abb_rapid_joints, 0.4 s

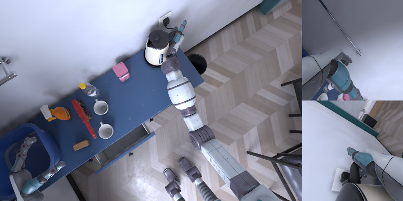R joints 61 2 11 64 -62 -36 160, 1025 -452 962, 100 -8 2, -8 -96 -28, 0, tips 85 117 97, 29 46 83, 7 55 81. L joints 45 42 11 117 72 -53 77, 724 320 1279, 38 -92 -6, -92 -39 3, 119, tips 21 13 152, 30 -130 154, 6 -130 154. Torso joints 473. Camera 601 -46 1855, 12 -8 -99, -56 -83 0
T_ROB_R: MoveAbsJ [61.2,2.1,10.9,64.1,-62.0,-35.8,159.8], vmax, fine, tool0;
T_ROB_R: g_MoveTo 0.0;
T_ROB_R: Set_thumb [85.4,117.5,97.3];
T_ROB_R: Set_index [29.5,46.0,82.8];
T_ROB_R: Set_middle [6.8,54.7,81.2];
T_ROB_L: MoveAbsJ [44.7,42.4,10.8,117.4,72.4,-52.5,77.3], vmax, fine, tool0;
T_ROB_L: g_MoveTo 119.0;
T_ROB_L: Set_thumb [21.4,13.5,151.9];
T_ROB_L: Set_index [29.9,-129.6,153.6];
T_ROB_L: Set_middle [5.8,-130.1,154.5];
Set_torso [473.2];

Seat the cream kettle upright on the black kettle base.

T_ROB_R: MoveAbsJ [61.4,2.0,10.9,63.1,-64.1,-35.7,161.9], vmax, fine, tool0;
T_ROB_R: Set_thumb [83.1,117.5,98.4];
T_ROB_R: Set_index [31.6,61.5,104.8];
T_ROB_R: Set_middle [6.8,66.0,108.1];
T_ROB_L: MoveAbsJ [44.9,42.4,10.6,117.3,72.3,-52.5,77.3], vmax, fine, tool0;
